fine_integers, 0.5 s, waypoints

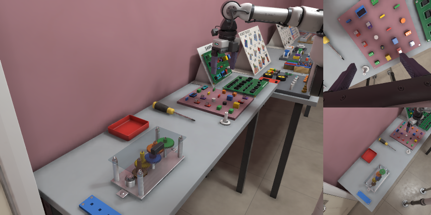R 657 -73 974, 0 0 -100, 2 -100 0, 102. Base. Camera 13 692 1275, 73 -52 -44, -58 -82 1
65708,-7310,97368,-31415,-277,19,10164,0,0,0

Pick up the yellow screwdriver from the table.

71437,3959,94745,-31302,-2882,100,5545,10,2,0
